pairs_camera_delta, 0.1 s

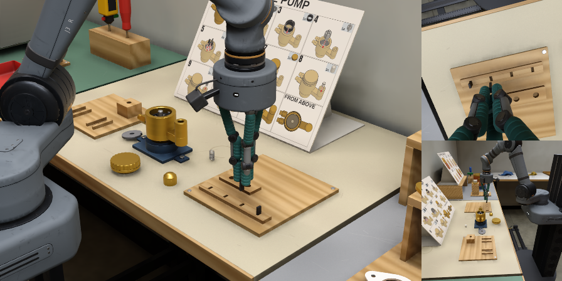R 57 59 1145, 2 89 45, -95 -12 28, 5. Camera 633, -1 -90 -44

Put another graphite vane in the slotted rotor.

position x=+0 y=-3 z=-1 rotation rx=+0.0 ry=-0.1 rz=+0.2 grip=-5
